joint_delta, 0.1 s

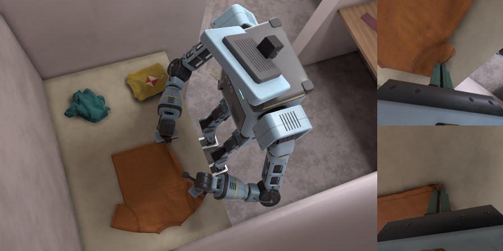R joints 51 4 -67 80 40 -94 -25, 397 21 25, 0 1 -100, -100 2 0, 5. L joints 13 37 -17 116 38 -105 -36, 330 315 51, 0 1 -100, -91 -41 0, 3. Torso joints 510. Base. Camera 630 513 1670, -21 -31 -93, -94 33 11

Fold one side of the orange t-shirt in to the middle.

R507499504499506494497502 L552538462501551497489498 B500500500
